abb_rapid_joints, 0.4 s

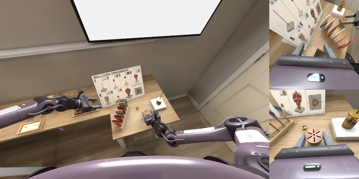R joints 42 48 -113 103 46 -35 -122, 461 -121 56, 83 25 -50, 29 -96 0, 57. L joints 93 79 -124 109 -19 13 -116, 490 248 177, 41 -60 -69, -82 -57 0, 68. Torso joints 790. Base. Camera 132 -2 737, 65 -3 -76, -5 -100 0
T_ROB_R: MoveAbsJ [41.9,48.2,-112.6,103.4,46.1,-35.1,-121.9], vmax, fine, tool0;
T_ROB_R: g_MoveTo 56.7;
T_ROB_L: MoveAbsJ [92.5,79.1,-123.9,108.9,-18.7,13.0,-116.5], vmax, fine, tool0;
T_ROB_L: g_MoveTo 68.2;
Set_torso [790.3];
Set_base [0.0,0.0,0.0];

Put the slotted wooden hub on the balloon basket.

T_ROB_R: MoveAbsJ [54.1,70.1,-111.4,117.2,26.6,-22.5,-116.7], vmax, fine, tool0;
T_ROB_R: g_MoveTo 46.7;
Set_base [0.1,0.2,0.0];
